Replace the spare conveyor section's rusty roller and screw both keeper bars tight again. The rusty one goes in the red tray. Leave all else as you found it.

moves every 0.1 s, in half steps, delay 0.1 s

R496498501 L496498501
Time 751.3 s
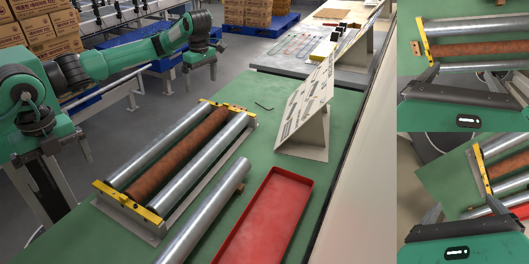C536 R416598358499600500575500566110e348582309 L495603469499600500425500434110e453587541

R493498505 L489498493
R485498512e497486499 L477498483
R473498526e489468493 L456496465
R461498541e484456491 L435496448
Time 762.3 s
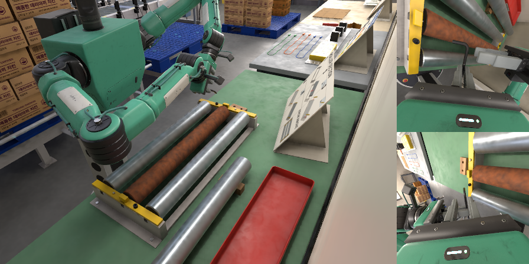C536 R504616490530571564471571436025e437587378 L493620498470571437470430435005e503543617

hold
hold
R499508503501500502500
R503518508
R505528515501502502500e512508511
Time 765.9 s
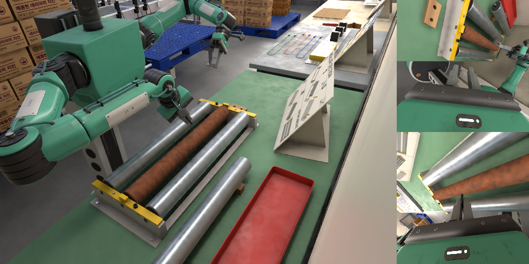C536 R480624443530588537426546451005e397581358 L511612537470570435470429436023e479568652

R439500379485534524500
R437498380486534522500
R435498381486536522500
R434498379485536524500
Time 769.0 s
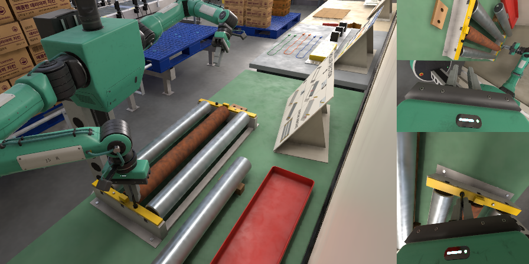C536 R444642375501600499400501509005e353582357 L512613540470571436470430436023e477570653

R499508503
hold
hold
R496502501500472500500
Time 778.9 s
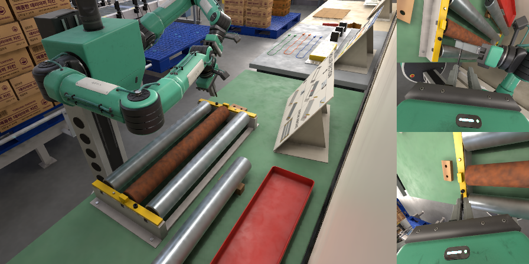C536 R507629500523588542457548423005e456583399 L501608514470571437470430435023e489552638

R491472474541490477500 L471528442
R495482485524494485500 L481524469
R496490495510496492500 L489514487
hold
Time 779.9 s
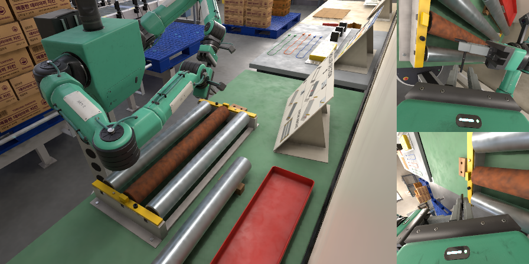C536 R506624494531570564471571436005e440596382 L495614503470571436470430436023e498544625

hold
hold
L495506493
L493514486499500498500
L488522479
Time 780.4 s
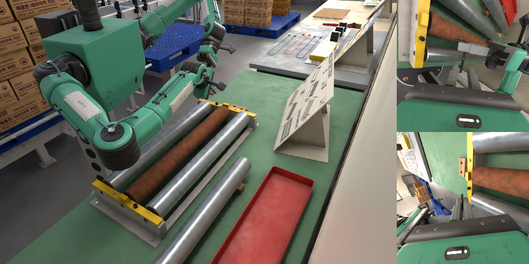C536 R506624494531570564471571436005e440597382 L495615502470571436470430436023e498544624

L487526475497502499500
L486524477
L490516484
R497498499502500499500 L493508492
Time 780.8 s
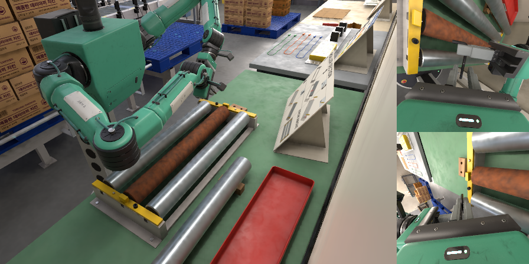C536 R506624494531570564471571436005e440597382 L493620498470570436469429437023e502544618

hold
hold
L498498501500500500476
hold
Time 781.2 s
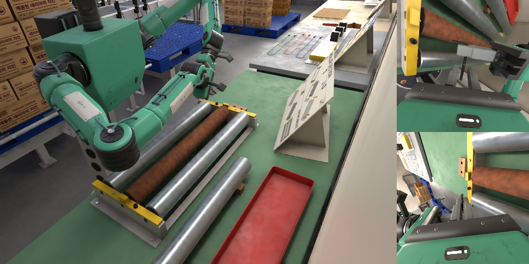C536 R506624494531570565471572437005e440597381 L493621497470570436469429437023e503543617

hold
L496498499
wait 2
R498498501
R498498501500500500521
hold
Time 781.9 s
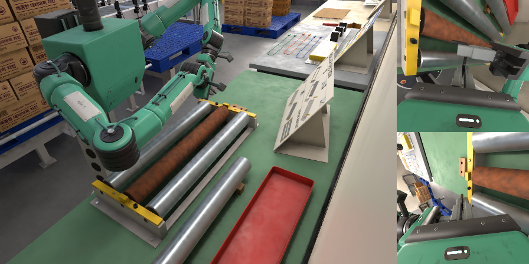C536 R506624494531570565471572437005e440597381 L493621497470570435469429437005e503543617

L497498499
hold
R497496497 L498500501
R492488488 L503508509
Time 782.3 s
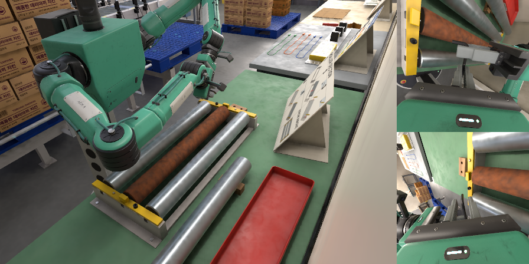C536 R506624494531570565471572437026e440597382 L493621497470570436469429437005e503543617

R486476477 L509520520501500497500
R478460461500504500500 L524534534503502497500
R473450446499510503496 L541544545508506493500
R472460431498532505500 L570546548516514486500
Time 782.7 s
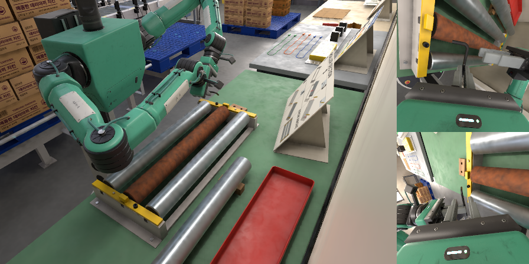C536 R503618488532570564469572437026e436595378 L497627503470572437468430436005e503547620

R469476424494556508500 L592542546524522479500
R469496416494580513500e453468468 L606536542528524476500
R469504411493596515500e469474479 L609534540531526472500
R467510410493604515500 L612532542531528472500
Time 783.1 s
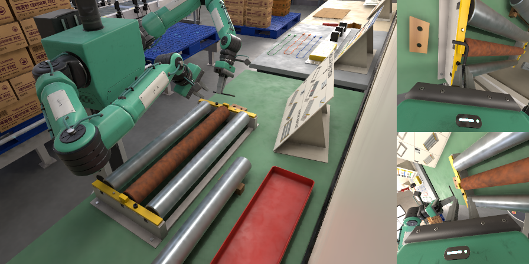C536 R497614472551575542439566456022e426587370 L516635513473585454449447432005e505548618

R463512407495606515500 L616532542533528472500
R458514404497608516500 L619532543532528470500
R454512406500608517500e517480511 L619530543532528470500e513492459
R451512409504608518500e516484509 L618528541530526471500e521502433
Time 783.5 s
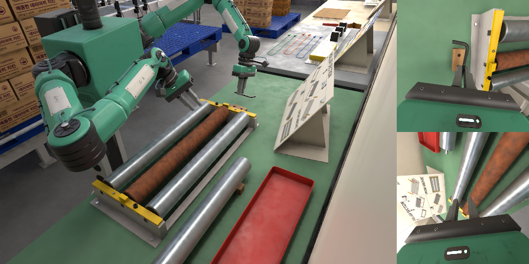C536 R489617452557582496419557511022e424583369 L541643522484596479427474436005e510545607

R448512410508610518500e504466505 L613532539529526473500
R446512413510610518500e486420496 L583546526522520479500
R444512413512608515500e469392496 L550562516514512487500
R443510416512610511500e456412490 L522568509507506491500
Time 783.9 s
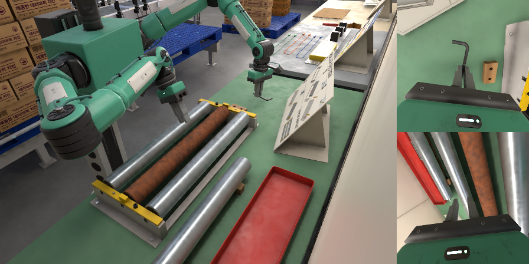C536 R479619433531589466447546571022e424574369 L561652529497600498416497446005e514546595

R445508420515610507500e449444486 L506558500
R446510424516608503500e443482477 L497542499
R448510425516608499500e434510470 L497526499
R449510427518608496500e422524466 L497512499
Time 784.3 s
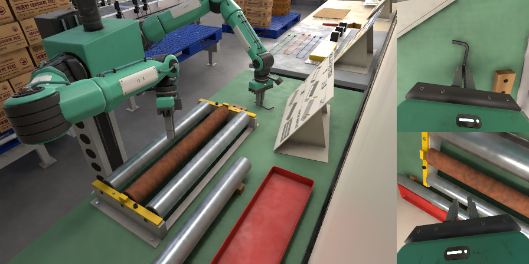C536 R468622417499593465514535593022e413561365 L563664530500600500415500448005e518552590

R450510429516608492500e415528468
R454510429513608489500e407528471
R458510428511608488500e402530475
R460510427508608487500e400524482
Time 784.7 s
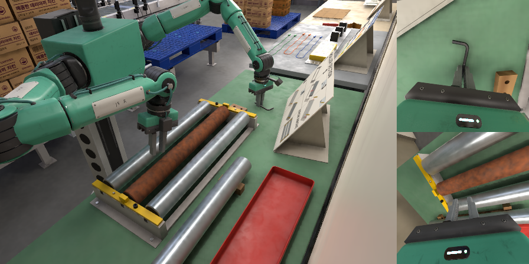C536 R458624402483597484578523558022e394566358 L563664530500600500415500448005e518553590

R460510429505608483500
R462508428500606483500
R462508427498606482500
R464510428496602482500
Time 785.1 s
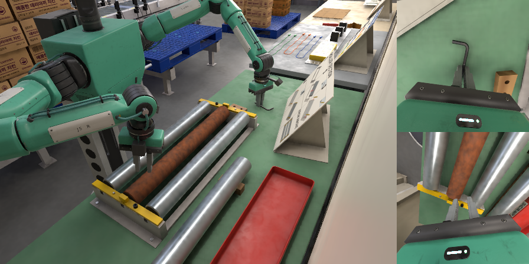C536 R450626386488599499598511485022e372572355 L563664530500600500415501448005e518553590

R468512433497596484500
R475532447498576488500
R483552464497550492500
R490556484499526496500
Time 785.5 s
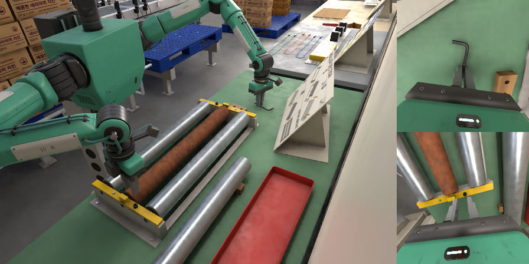C536 R444632373498600501571502430022e355578357 L563664530501600500415501448005e518553590

R496544495
R498522501
R501506502
R499498503497500499500
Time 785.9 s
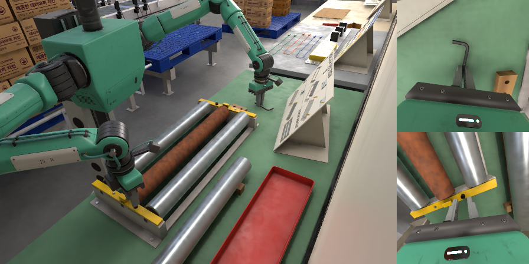C536 R443640372499600501566501425022e352580357 L563664530500600500415501448005e518553590

R499498503
hold
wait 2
R501498502
R501498504
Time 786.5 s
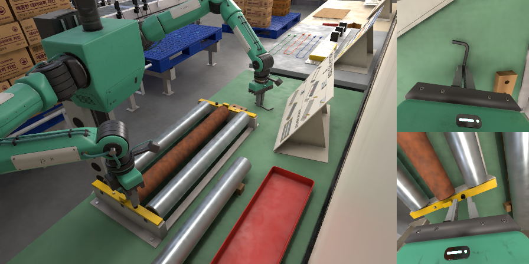C536 R443640372500600500566500425022e352580357 L563664530500600500415501448005e518553589

hold
hold
hold
L497502499498500501518
hold
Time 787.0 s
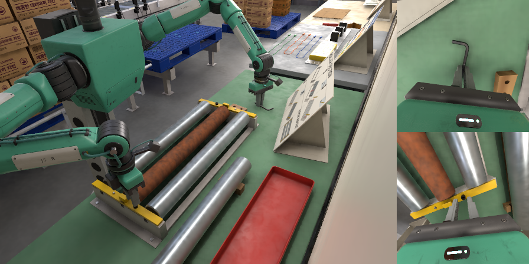C536 R443640372500600500566500425022e352580357 L563664530500600500415501448005e518553589

hold
hold
L498496501
L498480501
L498456501500502500500
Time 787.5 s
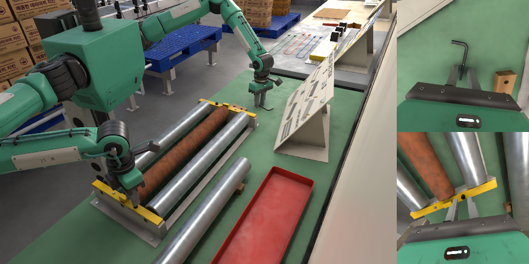C536 R443640372500600500566500425022e352580357 L563664530500600500415500448023e518553590

L494428500500508500500
L484422497500524500500
L470436492500548500500
L455456486500574500500
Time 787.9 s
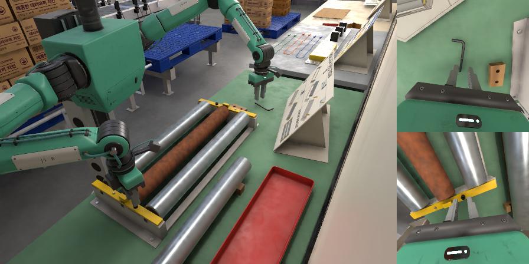C536 R443640372500600500566500425022e352580357 L562652529500600500411500455023e515547593

R501498502 L445468481500596500500
L440474479500608500500
L438476479500610500500
L436474480500610500500
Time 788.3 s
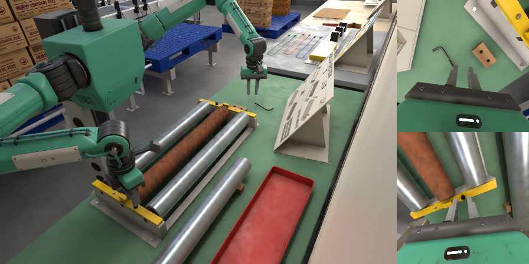C536 R444640372500600500566500425022e352580357 L551644525500600500402500518023e513545598

L435474478500610500500
L435476478500610500500
L437476477500610500500
L438476479500610500500
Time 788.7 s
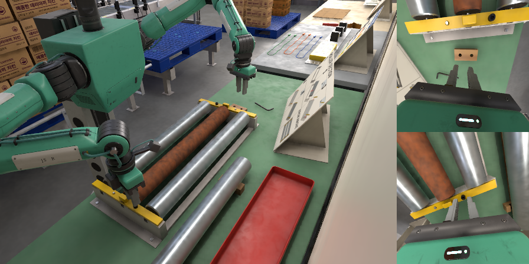C536 R444640372500600500566500425022e352580357 L538639520500600500445500583023e511544600

L436474480500610500500
L435474478500610500500
L435476478500610500500
L438476479500608500500
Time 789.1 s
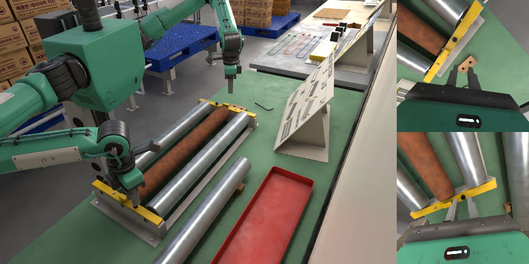C536 R444640372500600500566500425022e352580357 L525634515500600500522500598023e511543600

L440478481501604502500e506502487
L448492484501590502500e510510486
L462522488500568500500
L477542493500542500500
